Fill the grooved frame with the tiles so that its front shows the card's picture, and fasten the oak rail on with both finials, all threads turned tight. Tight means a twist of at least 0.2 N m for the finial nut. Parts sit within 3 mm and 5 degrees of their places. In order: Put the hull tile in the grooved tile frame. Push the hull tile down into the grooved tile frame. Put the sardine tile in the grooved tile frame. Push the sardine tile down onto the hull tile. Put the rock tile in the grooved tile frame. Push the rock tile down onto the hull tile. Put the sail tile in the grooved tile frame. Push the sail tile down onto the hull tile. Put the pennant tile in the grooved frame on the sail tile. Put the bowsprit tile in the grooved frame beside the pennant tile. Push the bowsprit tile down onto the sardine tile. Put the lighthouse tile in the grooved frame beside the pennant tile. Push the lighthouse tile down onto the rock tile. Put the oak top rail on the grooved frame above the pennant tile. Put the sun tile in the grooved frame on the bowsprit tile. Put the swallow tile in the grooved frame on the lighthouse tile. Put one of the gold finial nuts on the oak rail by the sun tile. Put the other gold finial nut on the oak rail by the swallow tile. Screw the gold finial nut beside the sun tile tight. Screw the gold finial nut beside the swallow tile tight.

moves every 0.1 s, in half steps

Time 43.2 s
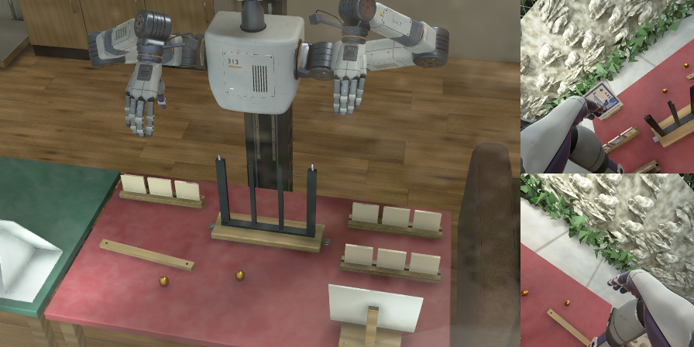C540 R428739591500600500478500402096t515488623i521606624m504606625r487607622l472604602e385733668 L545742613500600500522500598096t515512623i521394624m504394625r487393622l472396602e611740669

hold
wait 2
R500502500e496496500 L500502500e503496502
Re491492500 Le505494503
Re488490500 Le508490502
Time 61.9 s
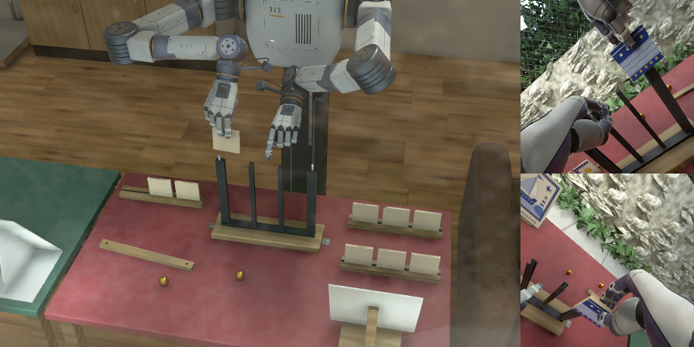C540 R471770618491600502478500402003t515537624i524555625m506555626r490543556l478541551e401728665 L503799626488590458525544586000t533422595i528394624m505460564r490463559l478463554e562727614

R603472447500500504500 L501616498489502503500e534652517
R600476448501500503500 L500602488492502502500e544628524
R590486454501500503500 L495574472495502502500e550588521
R571500464e572482457 L491544458496500503500e550556516
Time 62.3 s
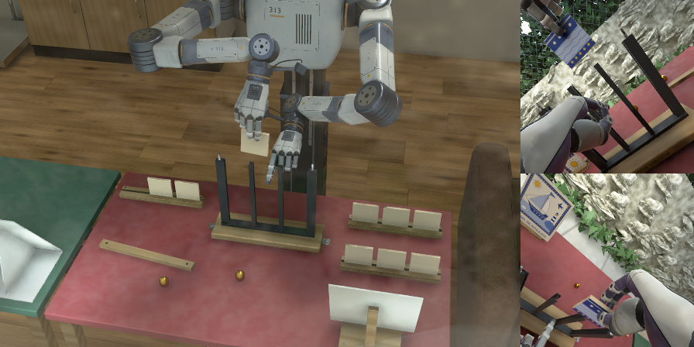C540 R490765607488599503478500403003t515537624i524555625m507554625r490543556l478542551e420725649 L502819624487587453525549584000t533422595i528394624m505460564r490463559l478463554e569752617

R541520479e539484478 L489522455e546534512
R516526493e514494492 L491510463e535518508
R500518500 L494502478e520508504
R497506501
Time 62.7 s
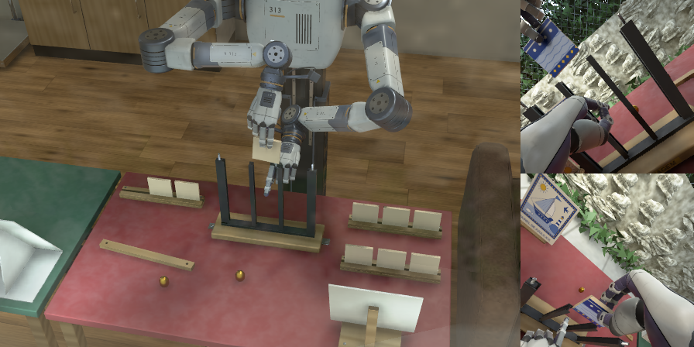C540 R496769605488599502478500403003t515537624i524555625m507554625r490543556l478542551e426723646 L501822617486587452524550583000t533422595i528394624m505460564r490463559l478463554e576757619

hold
hold
R502506501500494504500
R502512501499490506500
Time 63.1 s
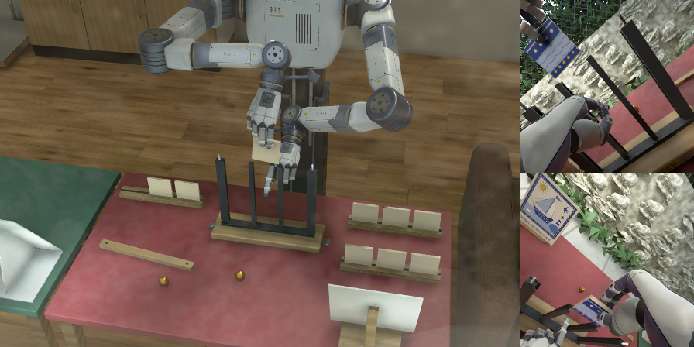C540 R496770605487599502479499402003t515537624i524555625m507554625r490543556l478542551e425724646 L501822617486587452524550583000t533422595i528394624m505460564r490463559l478463554e577757619

R501516503
R502514501
R503512499
R505510498
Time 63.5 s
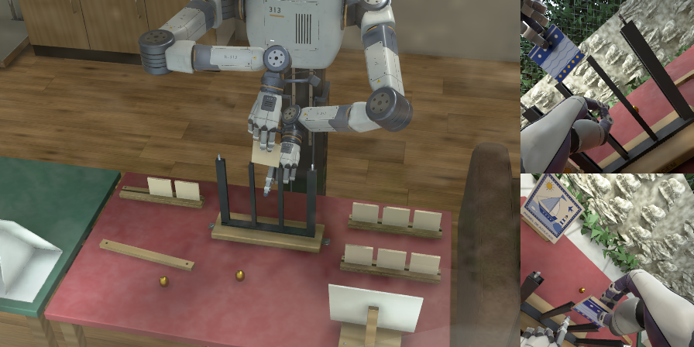C540 R496773605485599501482498402003t515537624i524555625m507554625r490543556l478542551e426725646 L501822617486587452524550583000t533422595i528394624m505460564r490463559l478463554e577757619

R504508500
R503506499
R500508500
R497510501500500496500
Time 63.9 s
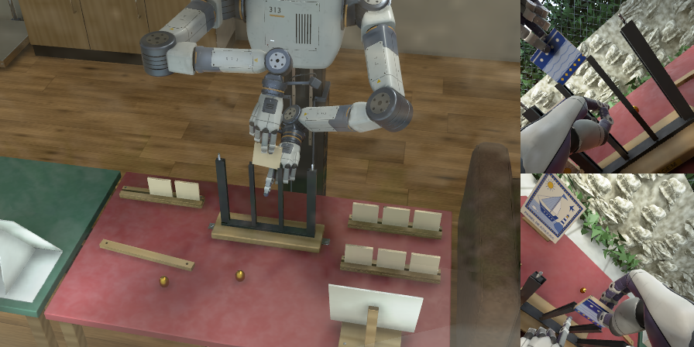C540 R497774605485599501482498402003t515537624i524555625m507554625r490543556l478542551e426726646 L501822616486587452524550583000t533422595i528394624m505460564r490463559l478463554e577757619

R492514502499500490500
R486516504497500485500
R489512503498500487500
hold
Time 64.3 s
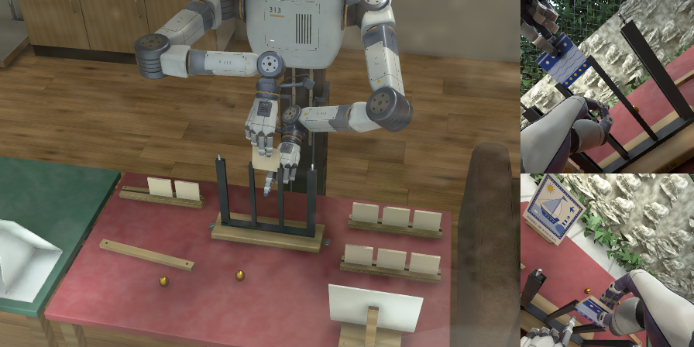C540 R495777605492600500482499402003t515537624i524555625m507554625r490543556l478542551e421729649 L501822616486587452524550583000t533422595i528394624m505460564r490463559l478463554e577757619

R500500500
hold
hold
R496516500499500497500
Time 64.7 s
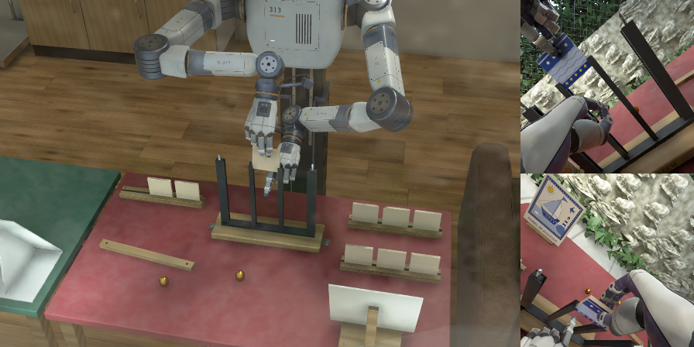C540 R495777605493600500482499402003t515537624i524555625m507554625r490543556l478542551e421729649 L501822616486587452524550583000t533422595i528394624m505460564r490463559l478463554e577757619

R493534501498500495500
R495558502498500495500e488528509
R497568501
R500564500
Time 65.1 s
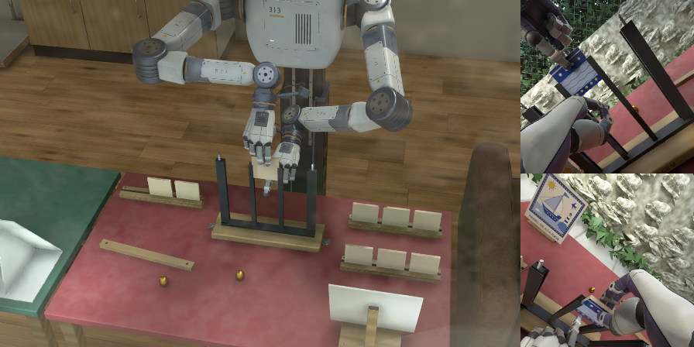C540 R494787605496600499482498402003t515537624i524555625m507554625r490543556l478542551e419734650 L501822617486587452524550583000t533422595i528394624m505460564r490463559l478463554e577757619

R501546498
R500528500
R502514501t500507498i499497499
Rt500502499i500499499m500498499
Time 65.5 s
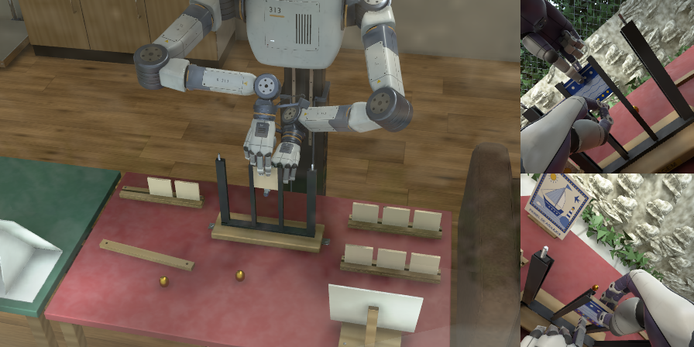C540 R494794605496600499482498402003t515537624i524555625m507554625r490543556l478542551e420738651 L501822617486587452524550583000t533422595i528394624m505460564r490463559l478463554e577757619

Rt500499500i500501500m500501500
R500500500t500497500i500503500m500504500
Rt500495500i500505500m500506500
Rt500495500i500506500m500507500r500500503l501498502 Li500497498
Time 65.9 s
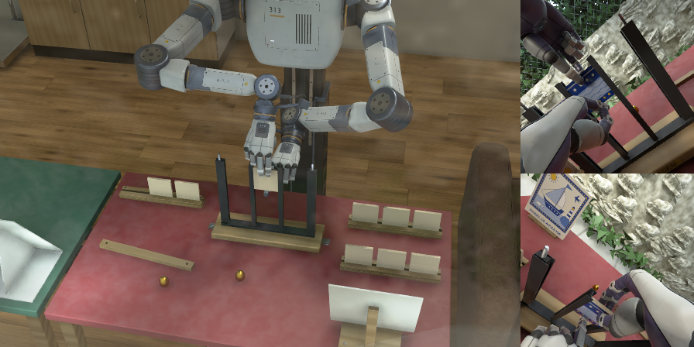C540 R494794605496600499482498402009t515534625i524558625m507558625r490543556l478542551e420739651 L501822617486587452524550583000t533422595i528394624m505460564r490463559l478463554e577757619

Rt500497500r500499504l501497504 Li500496498
Rm499502500r500498507l500499504 Li500495497
Rr500499504l500499503 L500500500i501494496
Rr500501504 Li501494496
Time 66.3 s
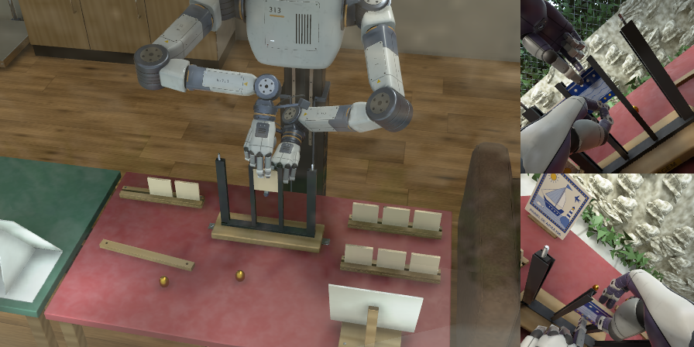C540 R494794605496600499482498402017t515531625i524562625m506562625r490541562l478540555e420739651 L501822617486587452524550583000t533422595i528395624m505460564r490463559l478463554e577757619

R500496500r500500502l501500502 L500502500i501494495
R500482500r500500502l501500502 L500516500i501493494e507518508
R498464499t500501500 L498534499i501491494e513538518
R496440500r500500501l500500502 L498558495i501490493
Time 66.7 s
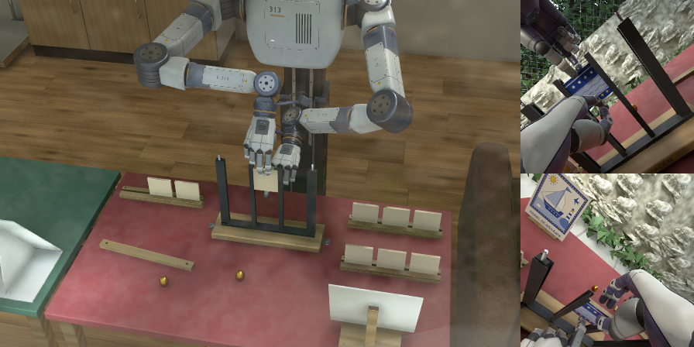C540 R494792605496600499482498402017t515531625i524562625m506562625r490541564l479539557e419737651 L501824617486587452525550583000t533422595i528395622m505460564r490463559l478463554e578761621

R486424501r500499501 L498574495i501490494
R458430506501500498500l500500502e460458523 L500582500i501491494e503556531
R425452516501502498500r500499501e432468545 L501580503i501497499e506558535
R401476523e415482567 L501572503i500501502e500548530
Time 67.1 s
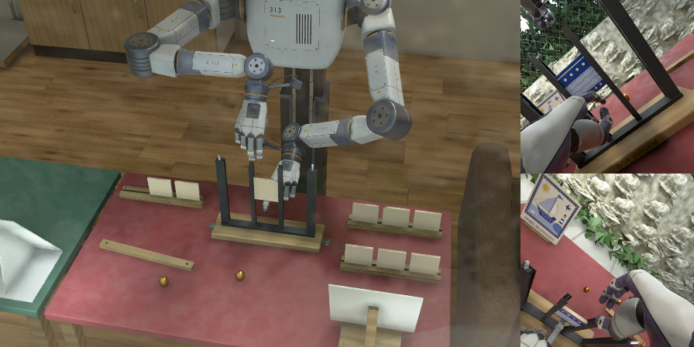C540 R489779606497600499482499402016t515532625i524562625m506562625r490540565l478539559e412730655 L501838616486587452524550583000t533422595i530382615m505460564r490463559l478463554e578771627

R392490525501502498500e412494579 L499564502i500504503e492534523
R389498523501502498500e414496589 L498552503i499503503e489524517
R391500524501502498500e420496595 L500538504
R392500525501502498500e425496602 L502522508i499502502
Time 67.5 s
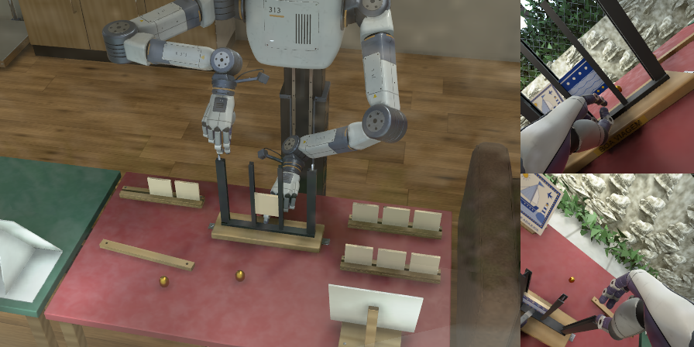C540 R466777611498600499480499402016t515532625i524562625m506562625r490540566l478539560e395728672 L501850617486587452524550583000t533422595i529387619m505460564r490463559l478463554e577777630

R392498525501502498500e436494604 L504510509
R395498524501502498500 L503504511i500501501
R406500521501502498500 L501504510
R428498515501502498500 L501504510i500501500
